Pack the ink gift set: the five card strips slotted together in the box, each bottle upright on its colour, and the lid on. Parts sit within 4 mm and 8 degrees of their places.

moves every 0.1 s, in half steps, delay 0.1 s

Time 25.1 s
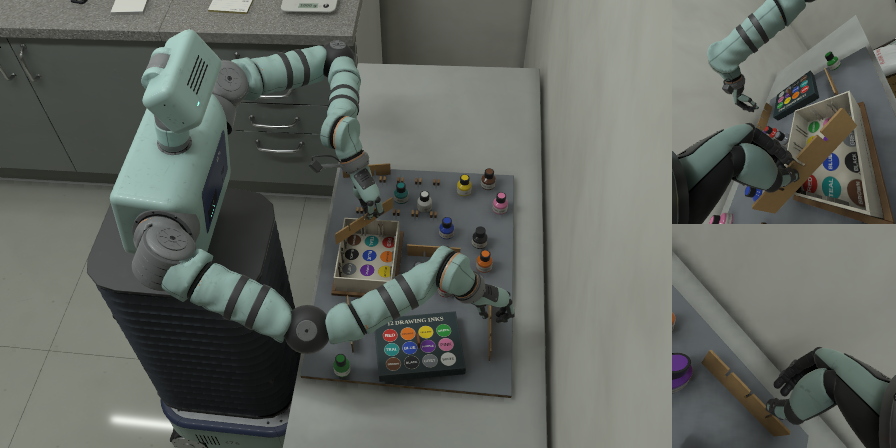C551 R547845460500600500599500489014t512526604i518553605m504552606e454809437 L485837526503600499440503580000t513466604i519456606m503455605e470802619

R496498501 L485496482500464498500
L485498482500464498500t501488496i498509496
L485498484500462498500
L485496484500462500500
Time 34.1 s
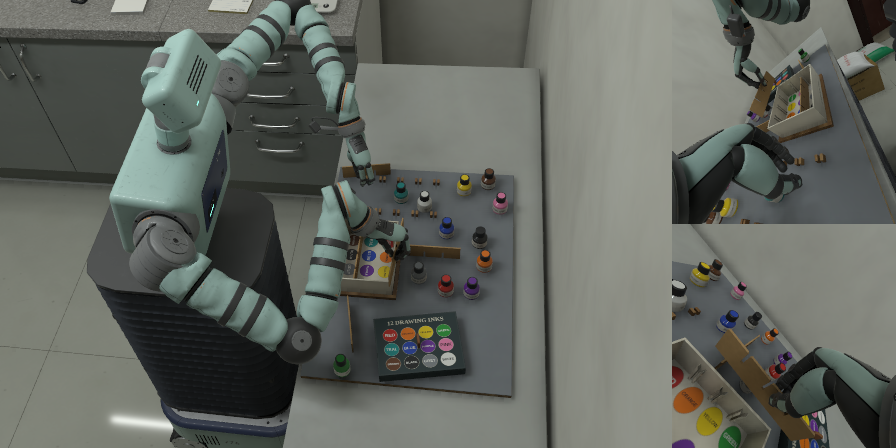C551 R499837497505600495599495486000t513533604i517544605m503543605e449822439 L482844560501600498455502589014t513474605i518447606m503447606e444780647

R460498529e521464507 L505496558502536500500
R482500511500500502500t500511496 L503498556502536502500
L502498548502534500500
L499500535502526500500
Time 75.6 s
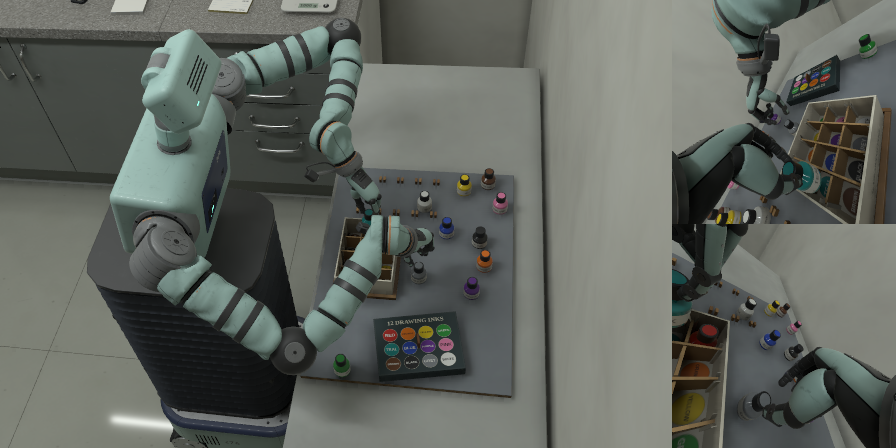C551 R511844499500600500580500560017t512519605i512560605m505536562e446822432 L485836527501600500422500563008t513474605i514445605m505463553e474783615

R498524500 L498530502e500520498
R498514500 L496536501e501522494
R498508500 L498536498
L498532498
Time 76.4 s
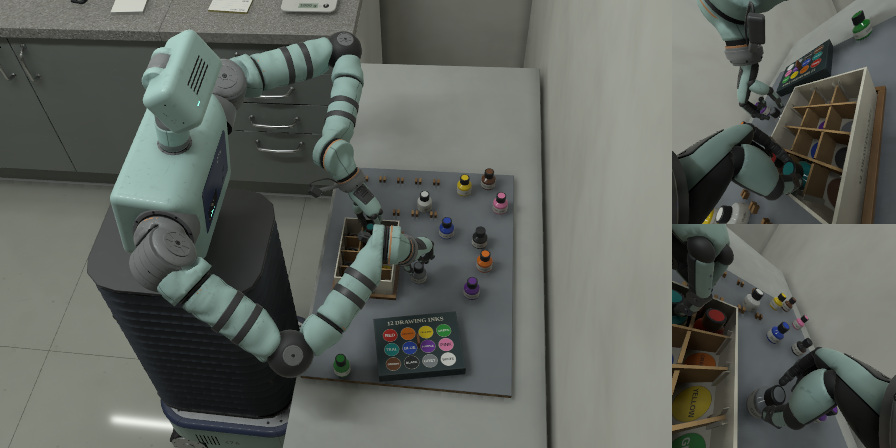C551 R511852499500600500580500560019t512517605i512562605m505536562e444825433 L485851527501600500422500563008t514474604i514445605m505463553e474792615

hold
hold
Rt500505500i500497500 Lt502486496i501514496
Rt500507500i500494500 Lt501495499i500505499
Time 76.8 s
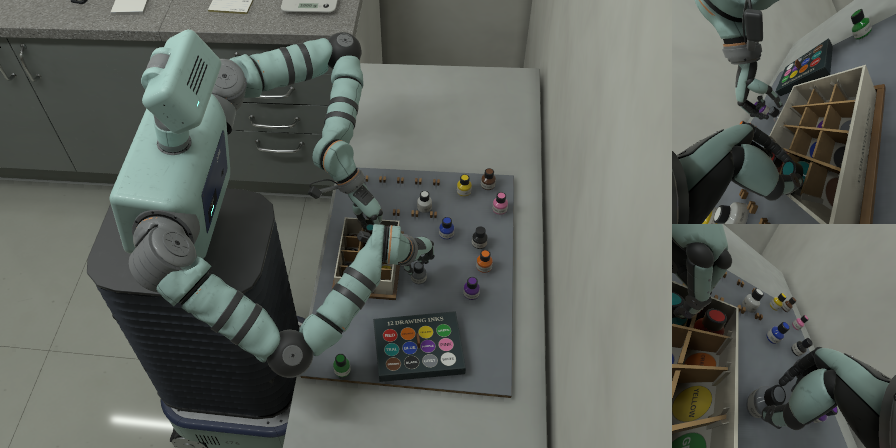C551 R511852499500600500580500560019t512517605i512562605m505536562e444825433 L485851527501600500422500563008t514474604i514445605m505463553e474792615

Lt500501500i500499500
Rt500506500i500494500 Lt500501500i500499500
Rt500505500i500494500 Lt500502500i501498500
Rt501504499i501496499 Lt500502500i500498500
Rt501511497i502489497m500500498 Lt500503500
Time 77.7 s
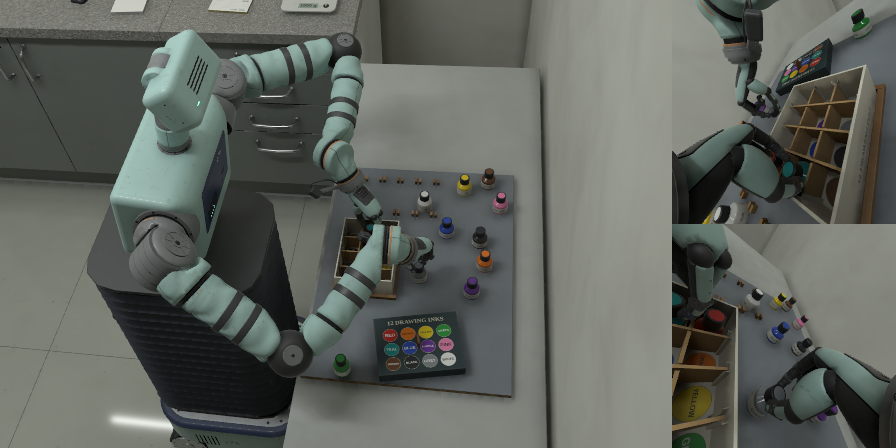C551 R511852499500600500580500560008t513525605i513555605m506536560e444825433 L485851527501600500422500563014t514478604i514441605m505463553e474792615

R498484498 L508454501t499502500i499500500m500501505
R496472501m500500497 L522442500502504500500t499501500m500500505
R492450501500496500500 L557458503500510500500i499499500m500500505
R486432502500492500500 L592484505500516500500m500500505
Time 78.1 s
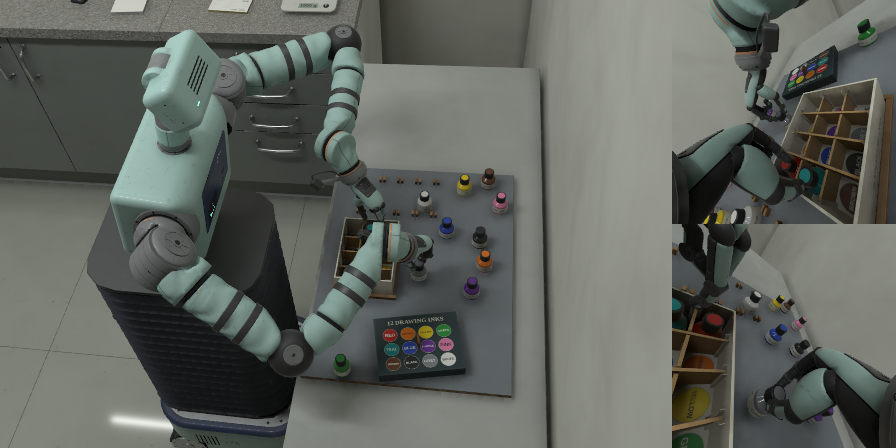C551 R511849499500600500580500560008t513525605i513555606m506537557e445824433 L488843527501600501423500563015t514480604i514442605m505463557e474786615

R475430506500490500500m500500498 L606496507500518500500
R459436511500488500500 L606498507498518500500
R437454514500488500500 L604496505498518500500m500500502
R420470517500488500500m500501499 L602496504500518498500m500500501
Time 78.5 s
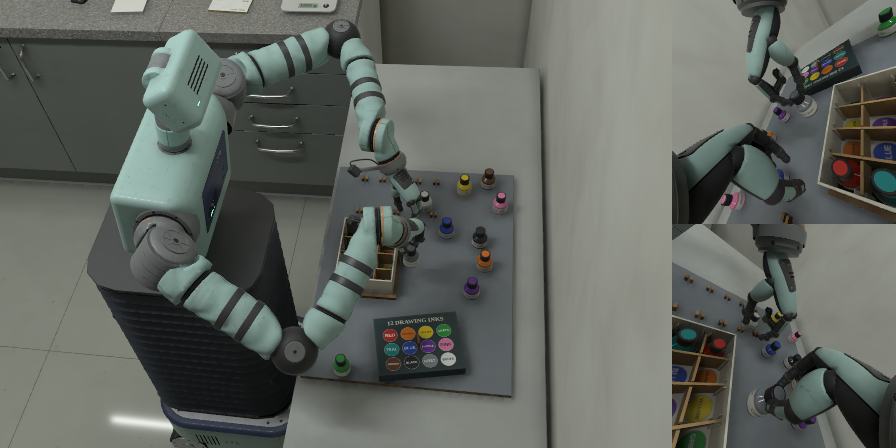C551 R506835500500600500576500565008t513525605i513555606m506537554e447816429 L510841529499600500432499573016t513480604i513441605m505464561e474784616

R410486519500486502500e485506484 L582496503500514498500
R406494521500486502500 L557496503500510498500
R404498522500486502500 L529498503
R408502521500486502500 L506498501
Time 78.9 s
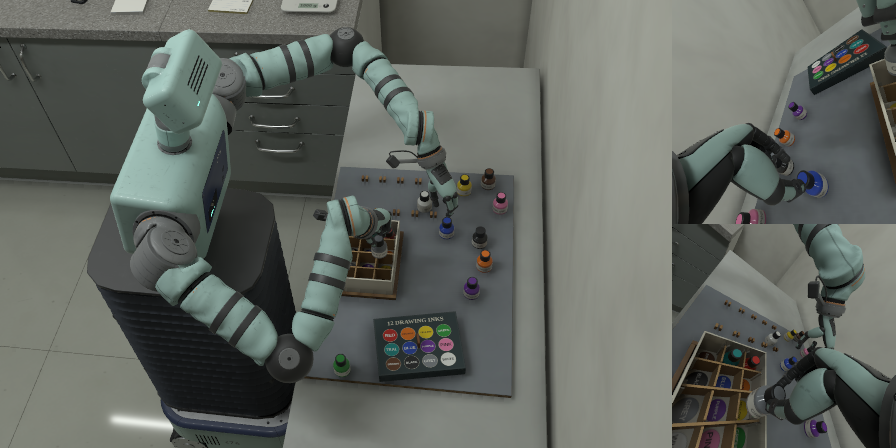C551 R487831504501600500569500573008t513525605i513555606m506537553e445816425 L529841530499600500440500580016t513480604i513441605m505464562e476786610

R432510517500490502500
R461518510500494502500
R481512505500496502500
R494502501
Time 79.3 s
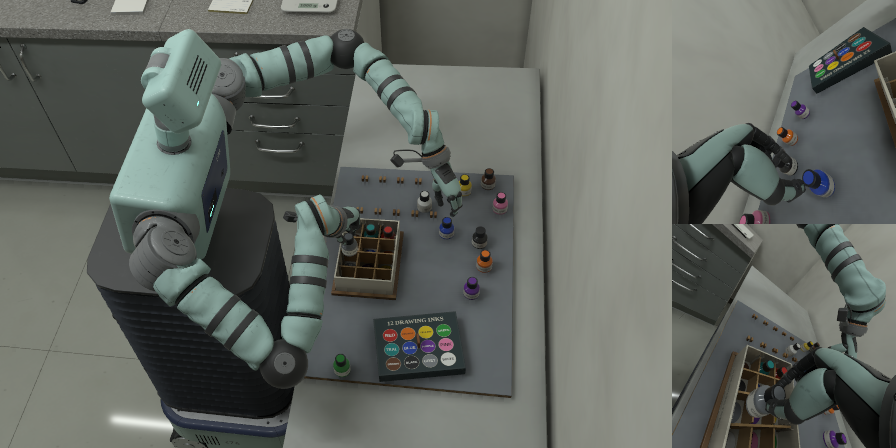C551 R473834508500600500563500577008t513525605i513555606m506537553e442818423 L530841530500600500441500580016t513480604i513441605m505464562e477786610

L498498500
hold
hold
R496508499502500498500e488520502 L498516500t499503500i499497500
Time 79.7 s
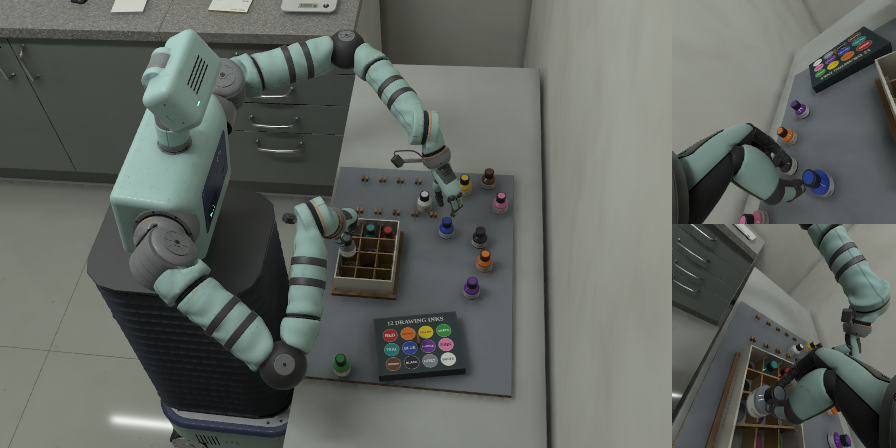C551 R472835508500600500563500578008t513525605i513555606m506537553e442818423 L530841530500600500441500580016t513480604i513441605m505464562e477787610

R495520497e480532501 L498536500
R494524499 L498538498
R496526499 L500532498t500501500i500499500
R498532500 L498524500
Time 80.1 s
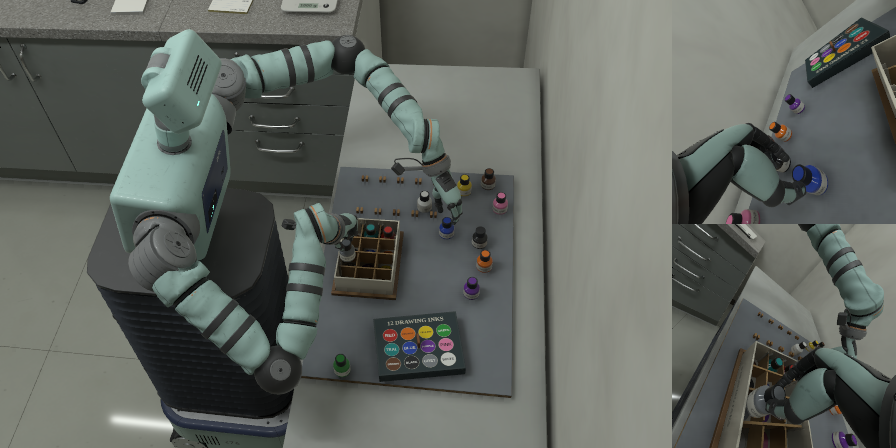C551 R472839508501600501563499578008t513525605i513555606m506537553e439823424 L530847530500600500440500580019t513483604i512438606m505464562e477790609

R498536500 L496514501
R496536501 L496508501
R496532501 L498504500
R498522498t503519493m500500499
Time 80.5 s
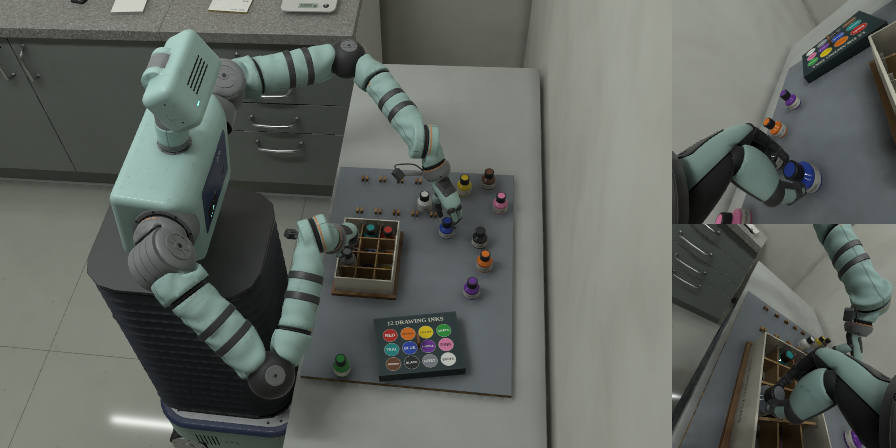C551 R472848508500600501563499578008t513525605i513555606m506537553e435829424 L530852530500600500441500580020t513483604i513438606m505464562e477793609

R498514500
R498506500
R498502500
hold
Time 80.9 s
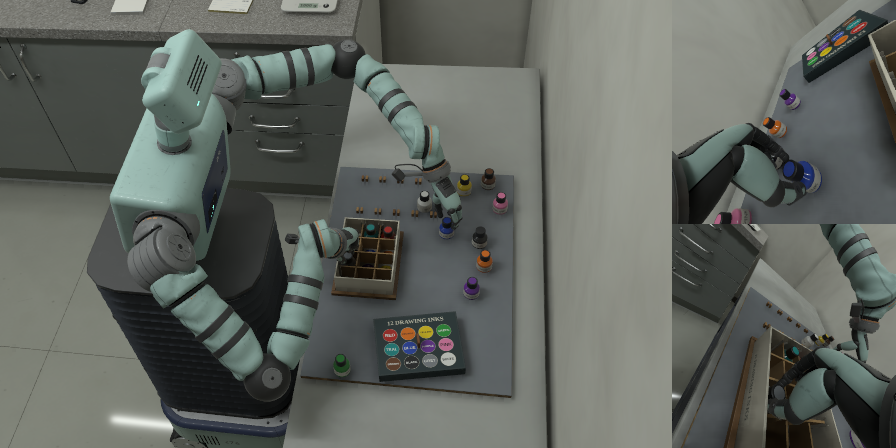C551 R472851508501600501563499578008t513525604i513555606m506537552e432831424 L530852530500600500441500580020t513483604i513438606m505464562e477793609

hold
Rt502515496i501485495 Lt500497500i500504500
Rt501505499i501495499 Lt500495500i500506500
Rt500499500i500501500
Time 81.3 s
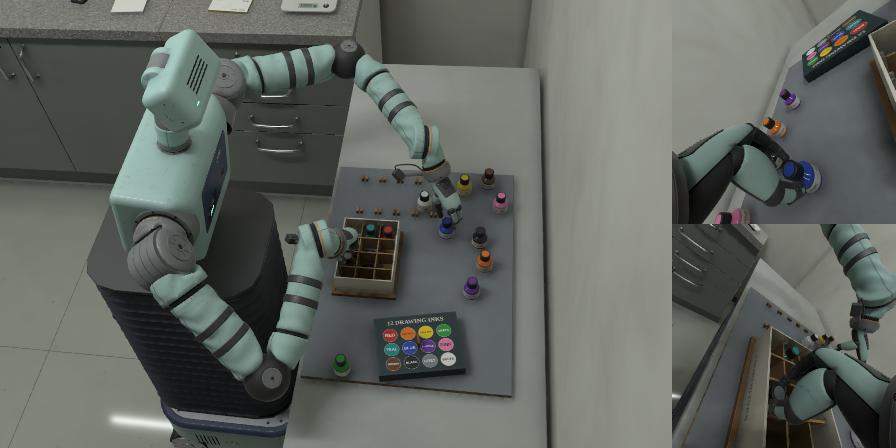C551 R472851508501600501563499578008t513525604i512555605m506537552e432831424 L530852530500600500441500580018t513482604i513440606m505464562e477793609

Rt500499500i501501500 Lt500496500i500506500
Rt500498500i500501500 Lt500496500i500506500
Rt500497500i500502500 Li500506500
Rt501495500i501503500 Li500505498
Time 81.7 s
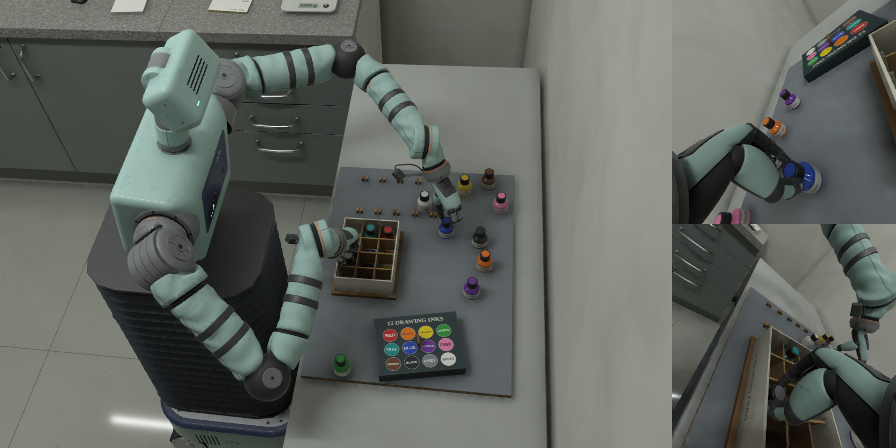C551 R472851508501600501563499578011t512524604i513558606m506537552e432831424 L530852530500600500441500580011t513478605i513445606m505464562e477793609

Rt501494500 Lt501490497i502511496m500500498
Rt501494500 Lt502483494i503517493m500500497
Rt501495500i500502500 Lt502480493i503517493
R498496500 Li503518494m500500497
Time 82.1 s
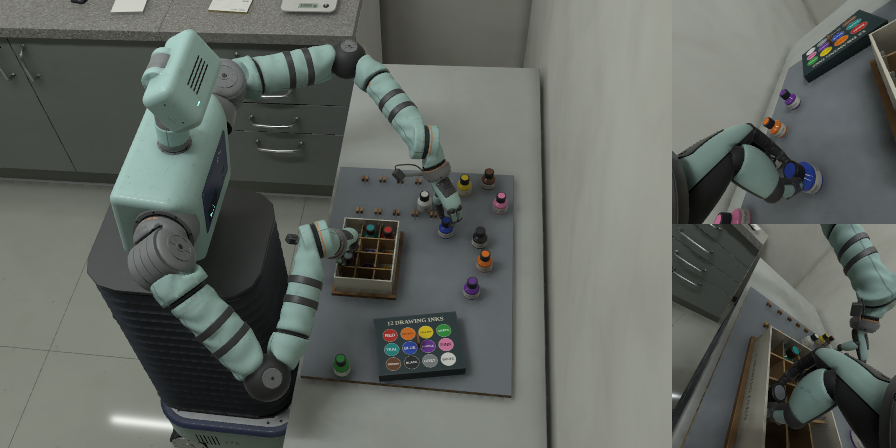C551 R472851508501600501563499578014t512521604i514559606m506537552e432831424 L530852530500600500441500580009t513477604i513447605m505463560e477793609

R498488500t502496501 L496494501m500500497
R500476498i500502500 L498490500
R519458493500502498500t501499501i499500500 L498482500i503519493m500500497
R544450487500506500500t499502500i499499500m500499504e529468501 L496470499
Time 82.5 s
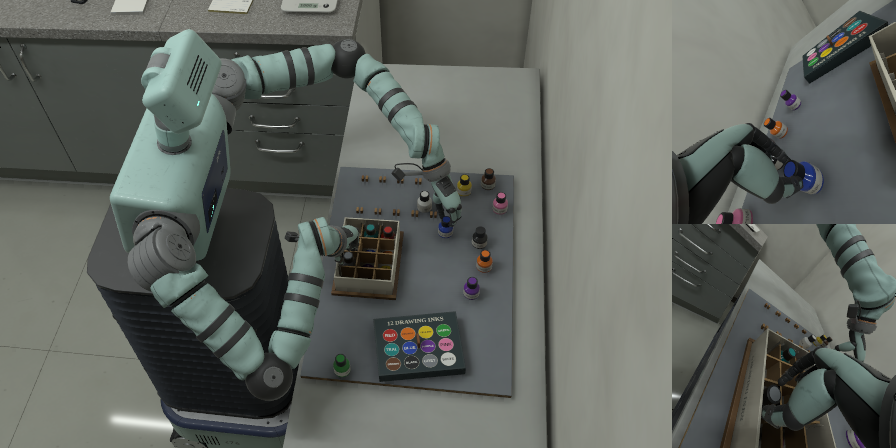C551 R473848507501600501563499578020t514517605i514561606m506537552e433830424 L530851530500600500441500580009t513476604i513447606m505463557e477793609

R569462479500508500500m500500506e527474506 L488448498
R589480472500510500500m500501506e524480508 L475430494m500500498
R596490468500512500500i500499500m500500505e522484513 L455432487
R598492466500512498500t500501500m500500504e523486519 L436442482
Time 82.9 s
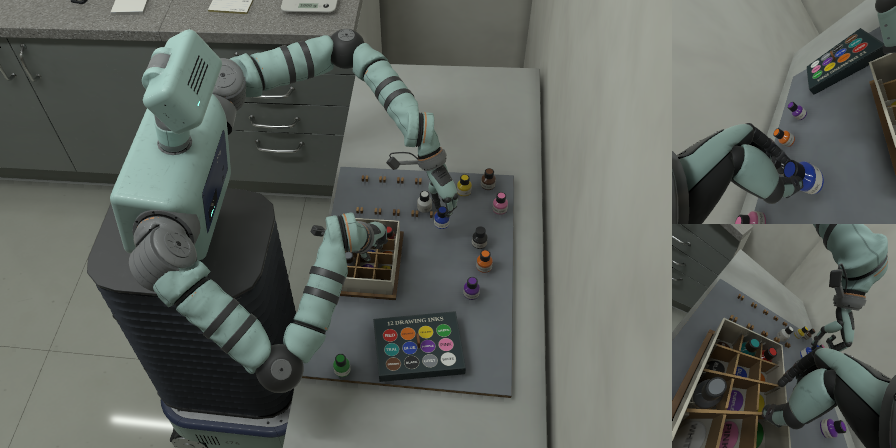C551 R490842502500600501568500573017t513519605i513560606m506537558e439823424 L526840529500600500440500580009t513476604i513447606m506463555e476787611

R598494466500512498500m500500502e524488522 L420458479m500499498
R598498468500512498500m500500502 L409472474
R600498468500512498500 L402484473
R600498468498512498500 L398492472
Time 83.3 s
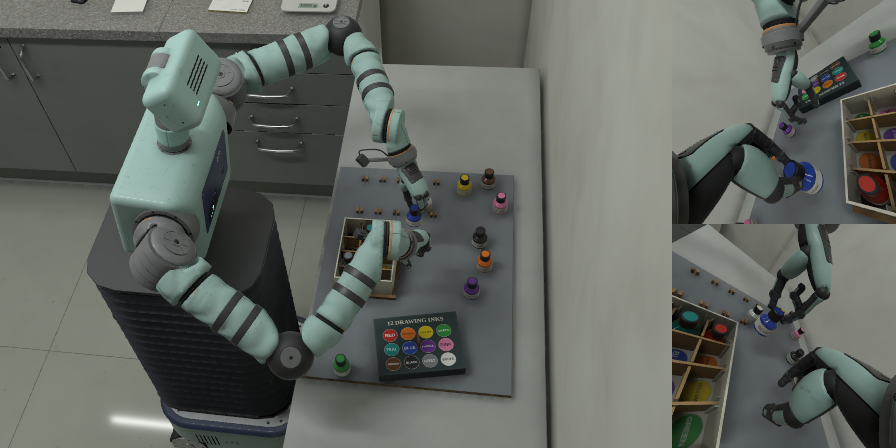C551 R512841495499600501574500567016t513519605i513559606m506537561e445820429 L509832524501600500440500580009t513476604i513447606m506462553e475779613

R600498468498512498500 L396496472
R596498468500510498500 L401500474
R577496473499508496500 L428510479
R554496481499508496500 L457518487
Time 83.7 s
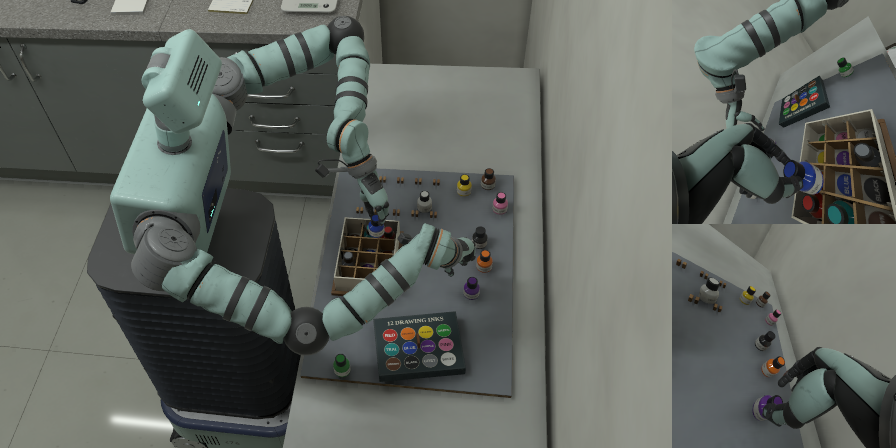C551 R532841489499600501578501562016t513519605i513559606m506537562e453813438 L490832518501600500440500580009t513476604i513447606m506462552e476778611

R529498491 L479512495
hold
hold
hold
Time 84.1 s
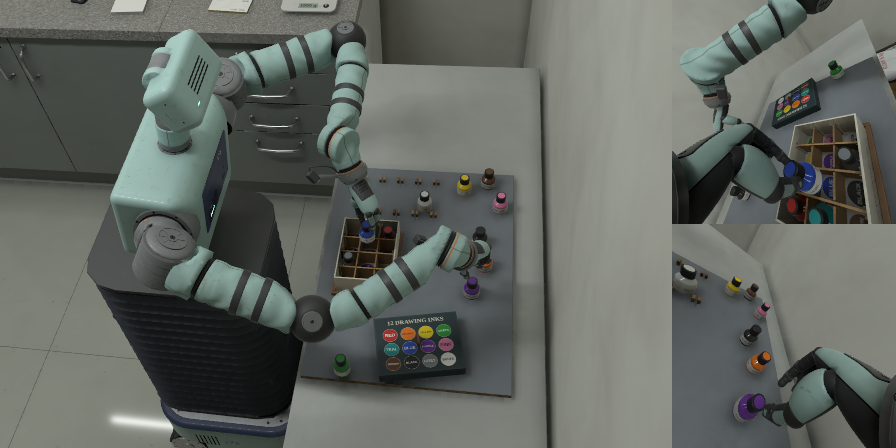C551 R540841487500600501581500559016t513519605i513559606m506537562e456810443 L484835517500600500440500580009t513476604i513447606m506462552e477780609

hold
hold
R498516498t500498500i500502500 L498510500e501504496
R498534500 L498520500t501482494
R498538500 L498524498
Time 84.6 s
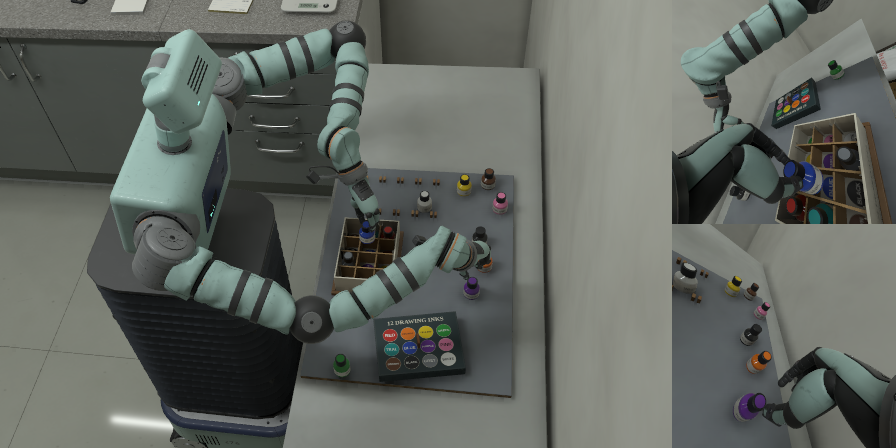C551 R540842487500600500581500559016t513519605i513559606m506537562e456811443 L484835517500600500440500580009t513476604i513447606m506462552e477780609

R496532501 L498524498
R496524499 L498530500
R498514498 L496536503
R496508501 L496538501
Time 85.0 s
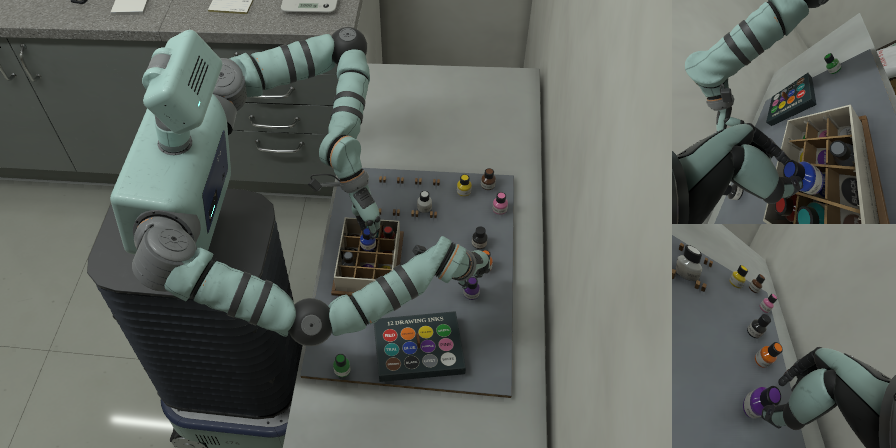C551 R540851487500600500581500559019t513517605i513561606m506537562e455814444 L484842516500600500440500580009t513476604i513447606m506462552e477785608

R496502501 L498534500
L498522500
R498498500 L498512500
L498506500
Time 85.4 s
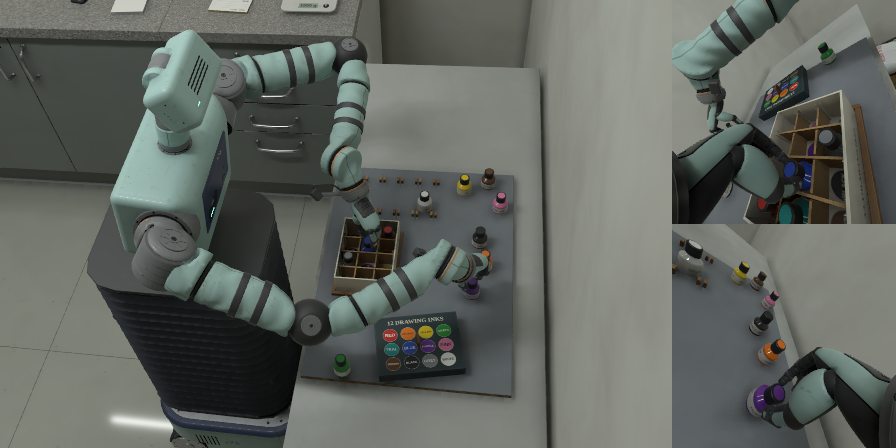C551 R540852487500600500581500559019t513517605i513561606m506537562e454815444 L484850517500600500441500580009t513476604i513447606m506462552e477791608

R496496501
L498500498
L498498498
hold
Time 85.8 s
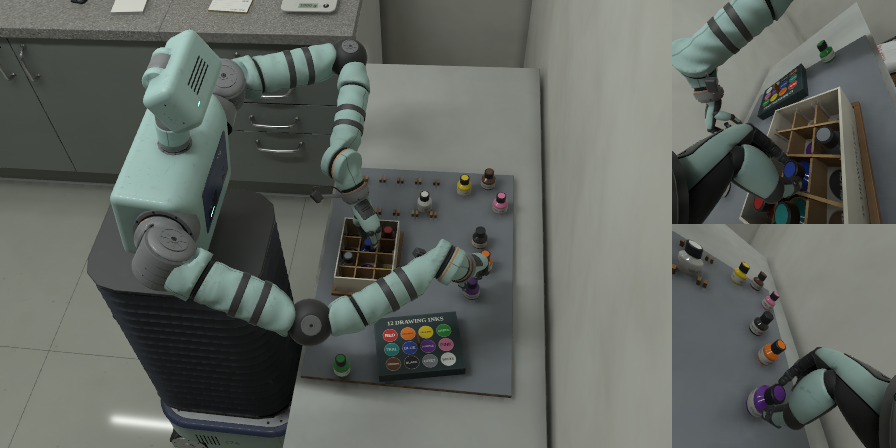C551 R540852487500600500581500559019t513517605i513561606m506537562e454815444 L484851517500600500441500580009t513476604i513447606m506462552e477792608

hold
Rt500504500i500496500 Lt501487496i503515495
Rt500506500i500494500 Lt500495499i501505499
Ri500494500 Lt500501500i500499500
Rt500505500i500494500 Lt500501500i499499500
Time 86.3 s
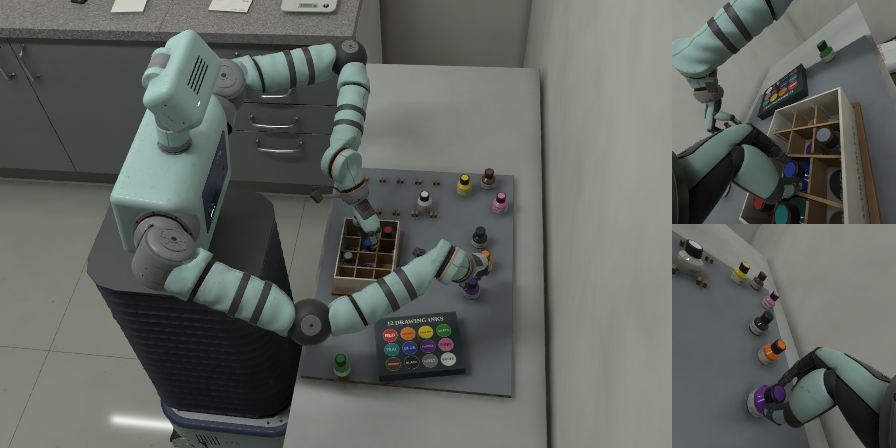C551 R540852487500600500581500559015t513520605i513558606m506537562e454815444 L484851517500600500441500580010t513477604i513447606m506462552e477792608

Rt500505500i500493500 Lt500501500i499498500
Rt500504499i500495499 Lt500502500i500498500
Rt501511497i502488496m500500498 Lt500503500i500496500
Rt501518494i503482493m500500497 Li500497500
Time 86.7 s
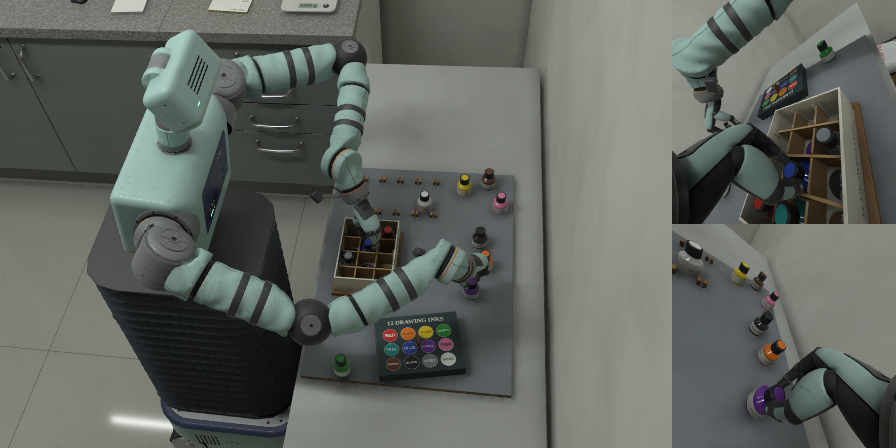C551 R540852487500600500581500559010t513523605i512555606m506537562e454815444 L484851517500600500441500580013t512479604i512444606m506462552e477792608

Rt502519493i503482493
Rt502521493i503481493m500500497 Lt501500500i500498500m500501504
L496496501t500499500i500499499m500502506
R498494500m500500497 L496486501m500502506
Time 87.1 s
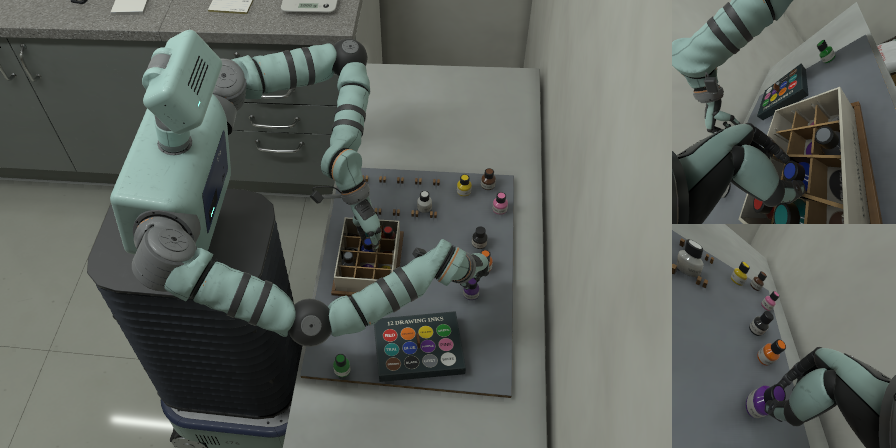C551 R540852487500600500581500559009t513524604i513553605m506537558e454815444 L484851516500600500441500580017t513481604i512441606m506463554e477792608

R498492500 L501474504m500500505
R496482501 L515460518m500499504
R494468501m500500498 L534450533m500500502
R486446504 L553462554m500500502
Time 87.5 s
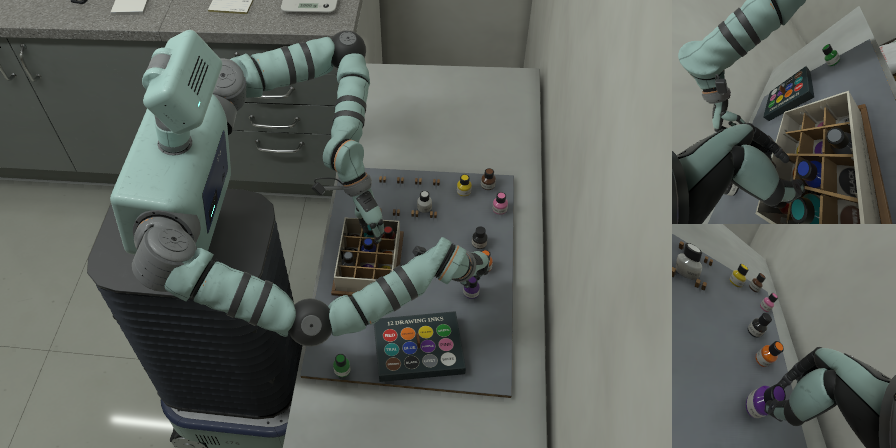C551 R540850487500600500581500559009t513524604i513553605m506537556e455815444 L487845519500600500441500580016t512480604i512440605m506464560e476788610

R475428508 L568480568
R456430515m500500498 L573490575
R436442520 L573494577
R419458525 L575496575
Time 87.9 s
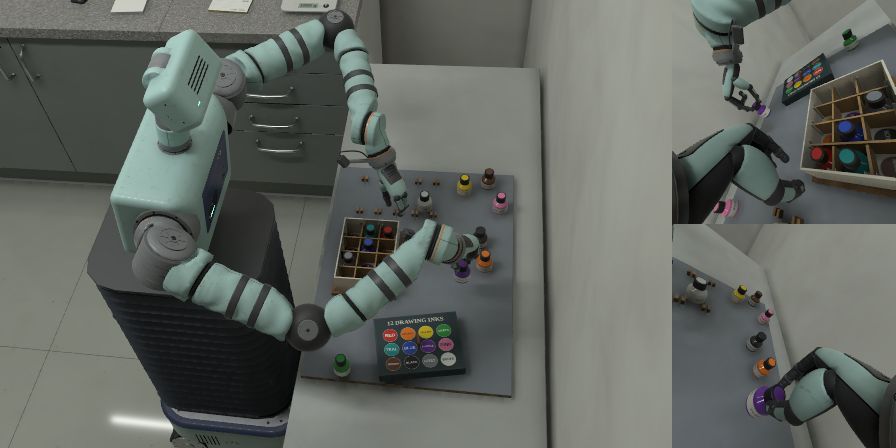C551 R534838489501600500581499559009t513524604i513553605m506537554e454812439 L500841532500600500441500580016t512480604i512440605m506464562e470781622

R409472529 L572496571
R404486532 L558496558
R398494535 L541498542
R396496535 L520498521
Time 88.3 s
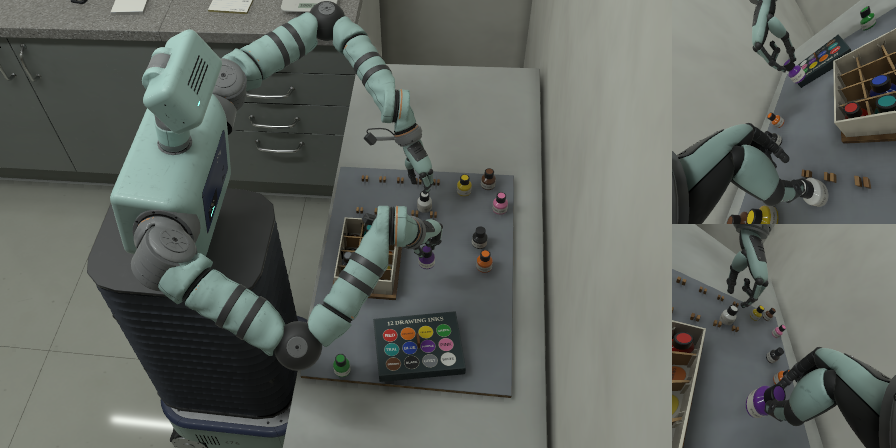C551 R513832496501600500581499559009t513524604i513553605m506537553e449813430 L517841549500600500441500580016t512480604i512440605m506464562e465780629

R396498535e484512486 L503496506
R396498535e489510492
R402500532e493506495
R427510524e494510499
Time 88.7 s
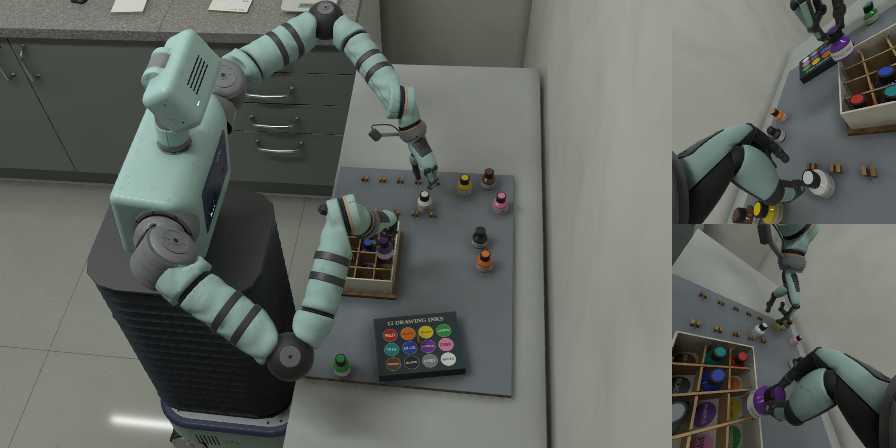C551 R491832503501600500581499559009t513524604i513553605m506537553e445816426 L518841551500600500441500580016t512480604i512440605m506464562e465780629

R456518515e492514503
R479512507e494510503
Re498504502
hold
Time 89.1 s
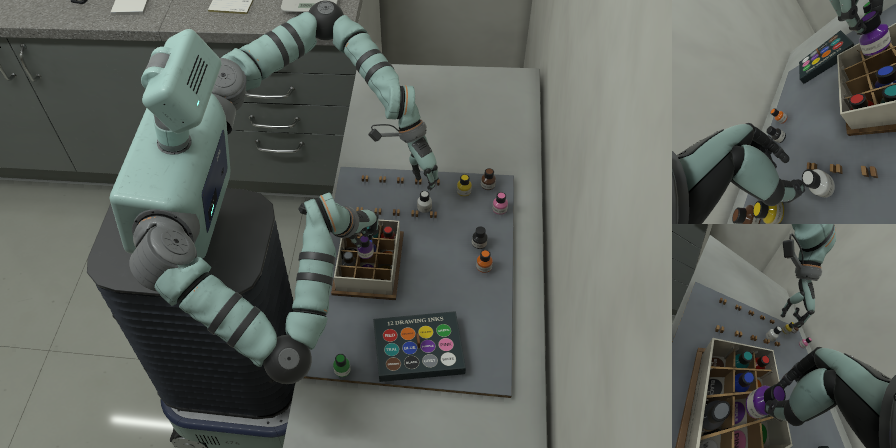C551 R482835506501600500581499559009t513524604i513553605m506537553e444818426 L518841551500600500441500580016t512480604i512440605m506464562e465780629

hold
hold
R496510499 L498516500t500503500i500498500
R496522499498500500500 L498534498
R498524498 L498536498
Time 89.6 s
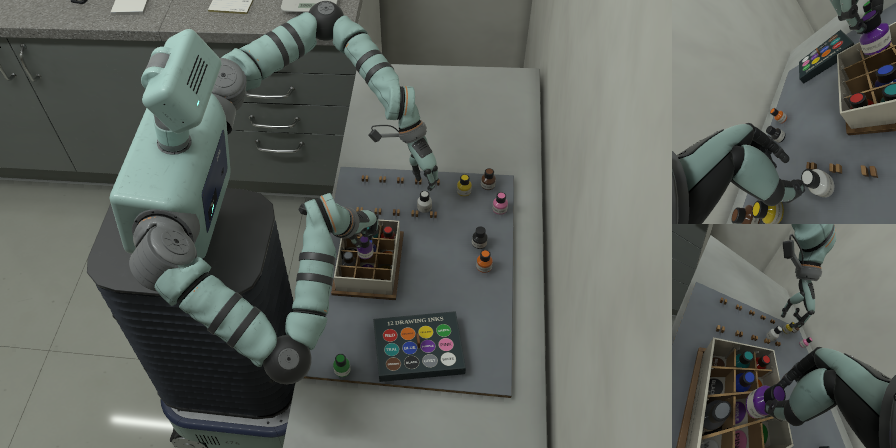C551 R482836506500600500581500559009t513524604i513553605m506537553e443819426 L518843551500600500440500580016t512481604i512440605m506464562e465781629

R498524498 L498532498
R498530500 L498524500e505510493
R498536500 L498514500
R498536498 L498506498
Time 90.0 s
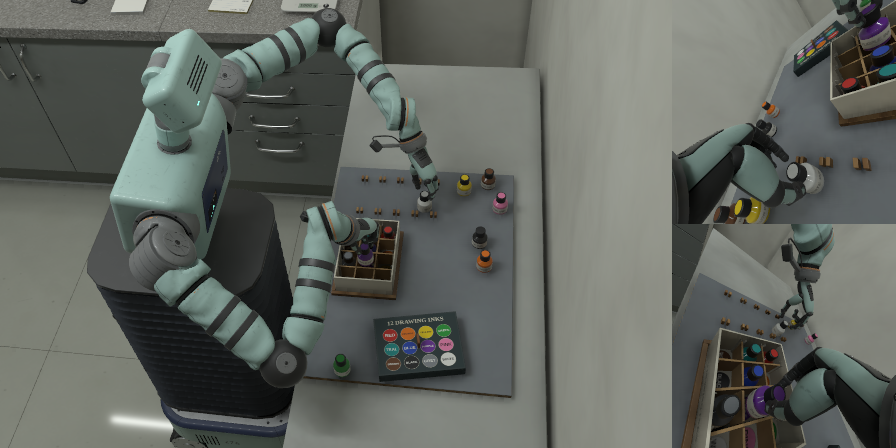C551 R482841506500600499581500559009t513524604i513553605m506537553e441823426 L518850551500600500441500580019t512483604i512438605m506464562e466784628

R498532498 L498504498
R498524498 L498500498
R498514500
R496506501
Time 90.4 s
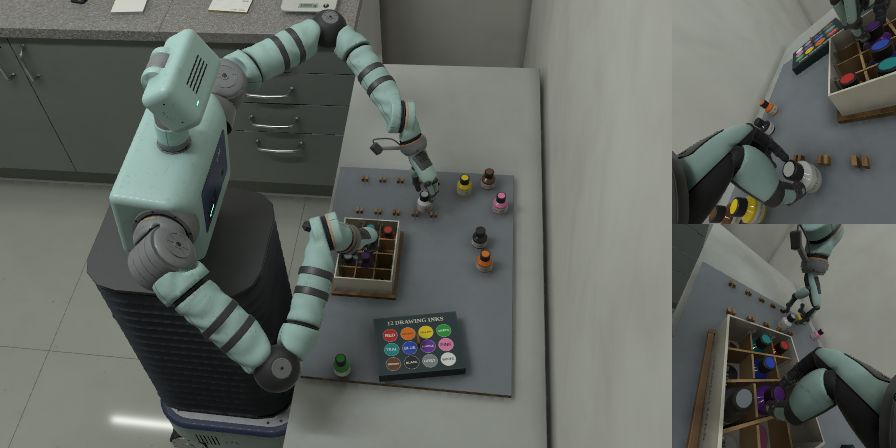C551 R482849506500600499581500559009t513524604i513553605m506537553e437828426 L519852551500600500440500580020t512483604i512438605m506464562e466785628

hold
R498498498
hold
hold
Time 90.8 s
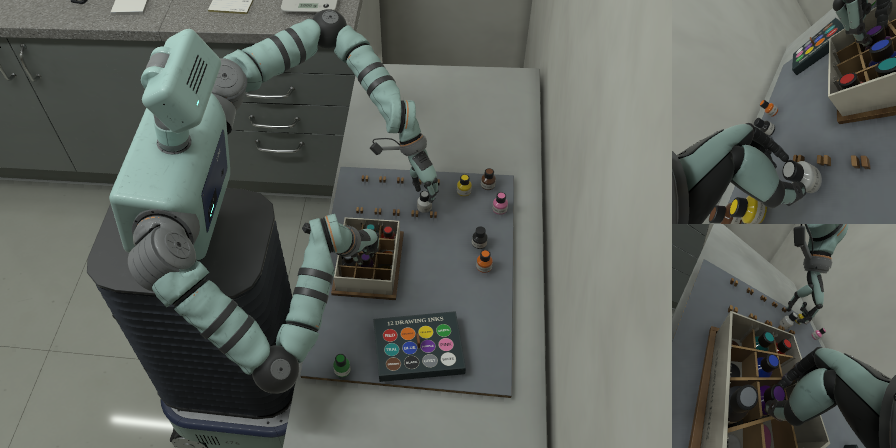C551 R482851506500600499581500559009t513524604i513553605m506537553e437828426 L519852551500600500441500580020t512483604i512438605m506464562e466785628

Rt501515495i503485495 Lt500497500i500502500
Rt500505499i501495499 Lt500495500i500504500
Rt500499500i500501500
Rt500499500i499501500 Lt500496500i500504500
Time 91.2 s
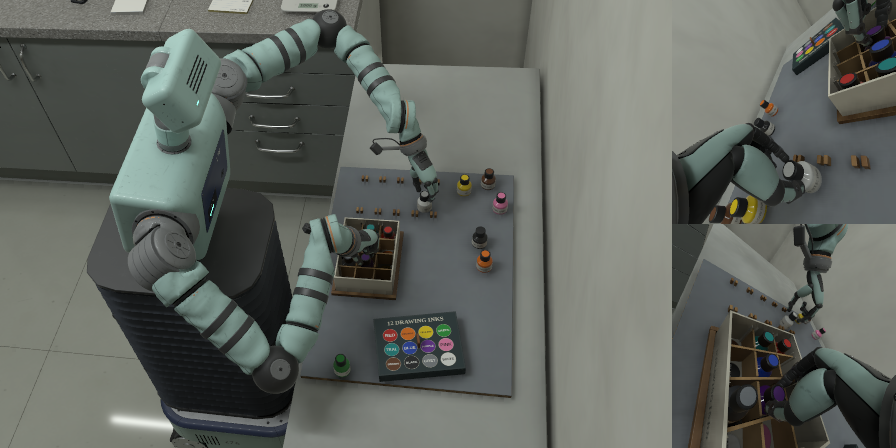C551 R482851506500600499581500559009t513523605i513553606m506537553e437828426 L519852551500600500441500580017t512481604i512440605m506464562e466785628

R498498500t500498500i499502500 Lt500497500i500504500
Rt500498500i500502500 Lt500497500i500504500
Rt500496500i500504500 Lt500497500i500504500
Lt500499500i500502500
Rt500499500m500500502 Lt501492498i502509498m500500499
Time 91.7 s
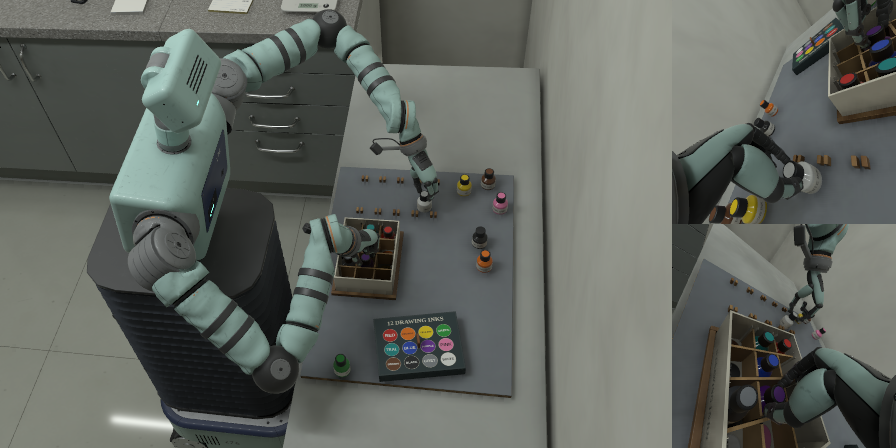C551 R482851506500600499581500559014t512521605i512556606m506537553e437828426 L519852551500600500441500580011t513477604i512444605m506464562e466785628

Rm500499503 Lt502485495i503515495m500500497
R498496498 Lt502482494i503517494
R498486498 L498496498t502481494i503518494m500500497
R500476500m500500501 L498492498m500500497
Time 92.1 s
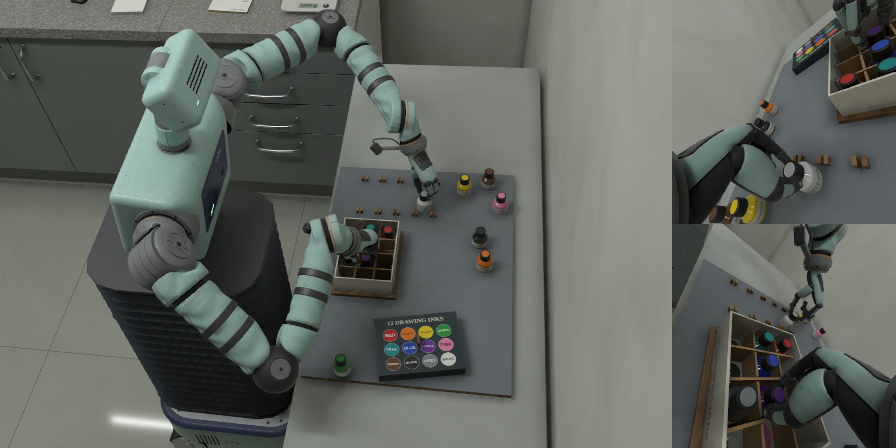C551 R482851506500600499581500559016t512519605i512559606m506537555e437828426 L519852551500600500441500580009t513476604i514446605m506464560e466785628

R518460499500504500500m500500503 L496482499t502482494
R538450498500506500500m499500504 L496472499i501518493m500500497
R564462498502508500500m499500505e532478521 L493454495
R585480496500510500500m500500502e529486530 L488436488
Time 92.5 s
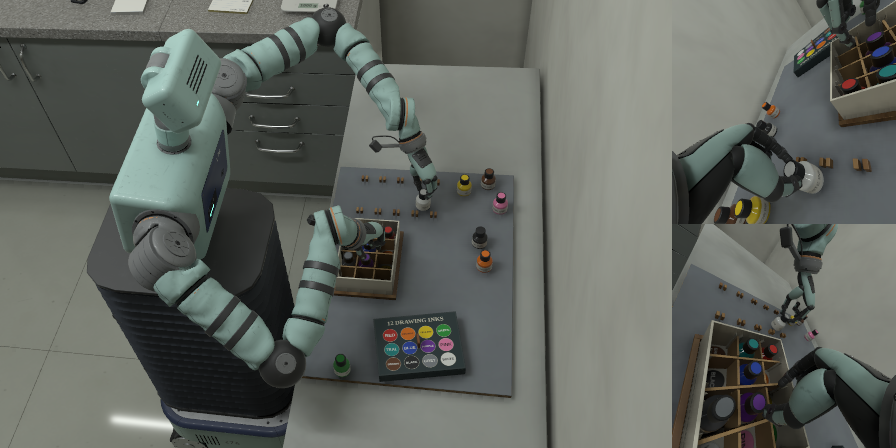C551 R487844506500600499582500557016t512519605i512559606m506536558e442823427 L518849551500600500441500580008t513475604i515446605m506464556e466783628

R594488495500510498500m500500502e532486535 L475436474m500500498
R596492495500510498500 L463442461
R598496494500512498500 L452456451
R598496494502512498500m500501501 L444468442
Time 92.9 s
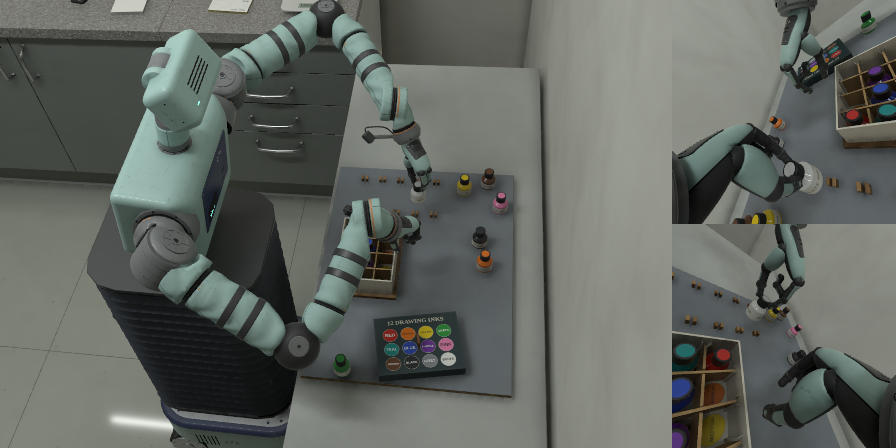C551 R507841506499600500586501551016t512519605i512560606m505536561e449819435 L514836545500600500440500580008t513475604i514446605m506464554e466777628

R598496494502512498500m500501501 L439480435t503482494m500499499
R600496494499512496500 L439486433
R600498494499512496500 L436492431
R596498495500512498500 L434496430
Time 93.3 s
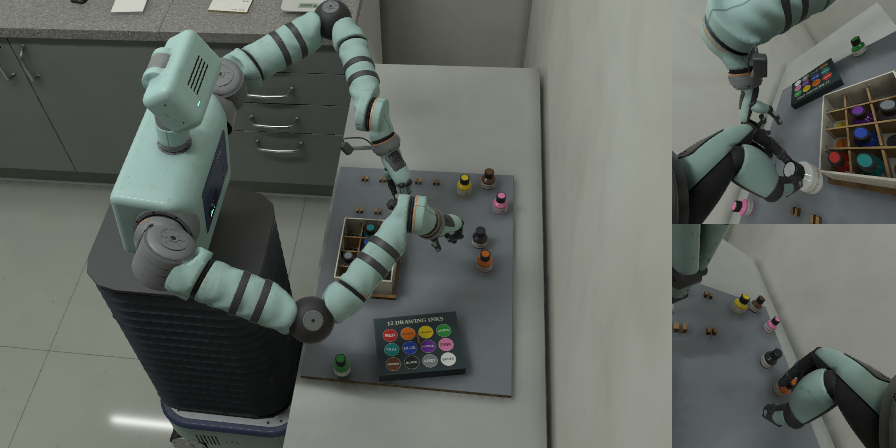C551 R530841505499600500590501543016t512519605i512560606m505537562e456813446 L501832532500600500440500580008t513475604i514446605m506463553e470775621

R578498495500510498500 L434498430
R552498498499506496500 L434498432
R526496498 L434496432e525494429
L434496430
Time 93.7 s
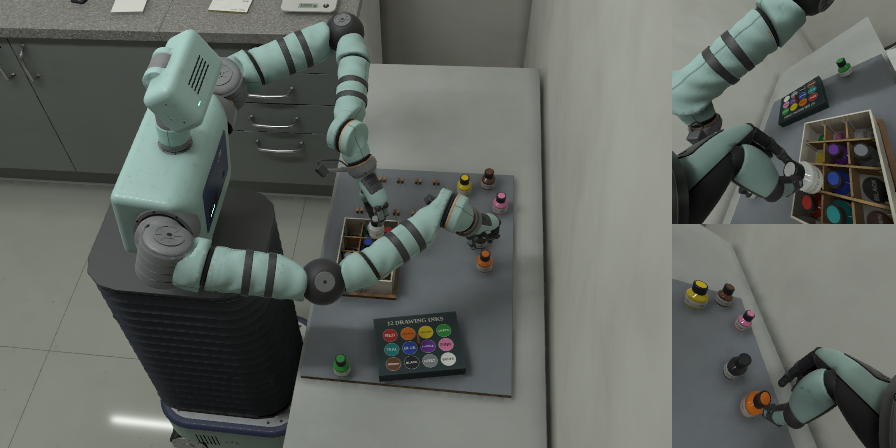C551 R547841505498600500593501537017t512519605i512560606m505537562e462804461 L489832518500600500440500580009t513475604i514446605m506463553e477775608

L434498430
L437500435500502500500
L456508452
L475516474
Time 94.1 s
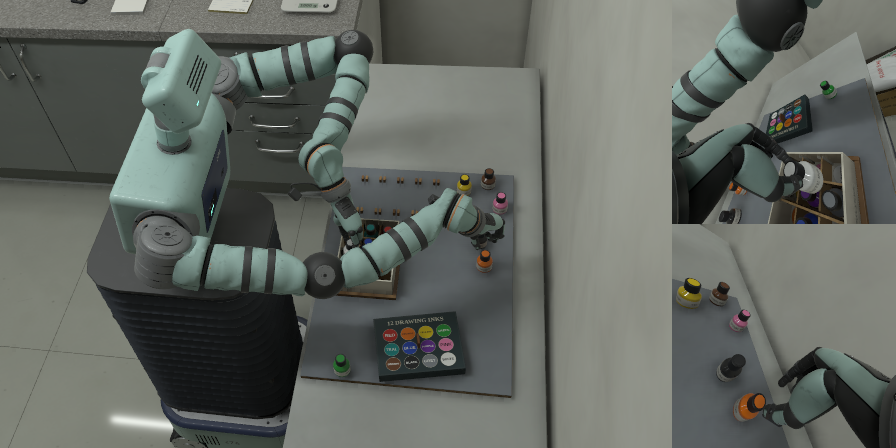C551 R549841504500600500593500537017t512519605i512560606m505537562e462802462 L474832501500600501441500581009t513475604i514446605m506463553e481774590

L487512492
hold
hold
Lt503482494i501517494m500499500
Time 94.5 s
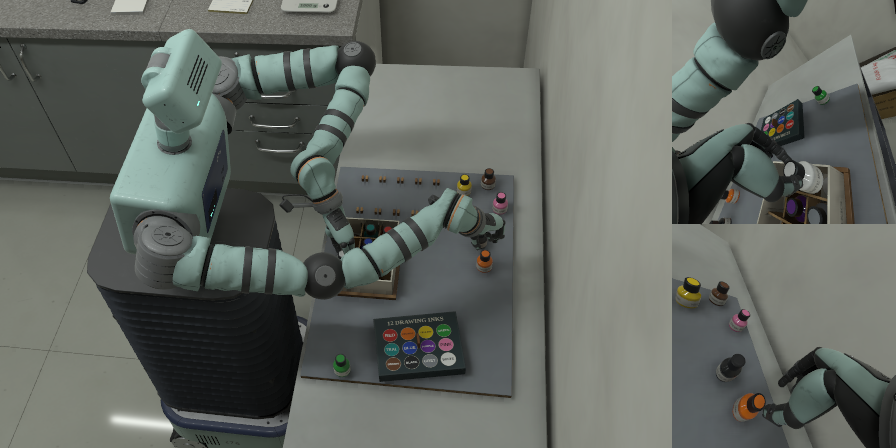C551 R549841504500600500593500537017t512519605i512560606m505537562e462803462 L471835498500600500441500581009t513475604i514446605m506463553e482776585

hold
hold
hold
hold
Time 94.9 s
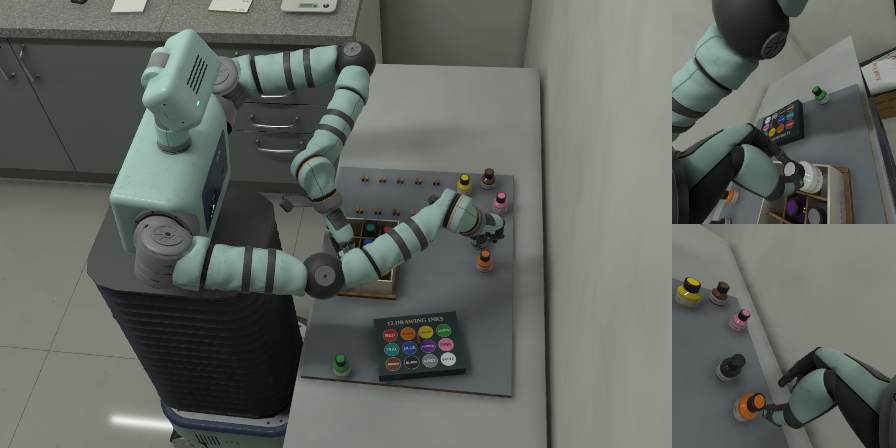C551 R549841504500600500593500537017t512519605i512560606m505537562e462803462 L471835498500600500441500581009t514476604i513446605m506462553e482776585

R494496499
hold
hold
hold
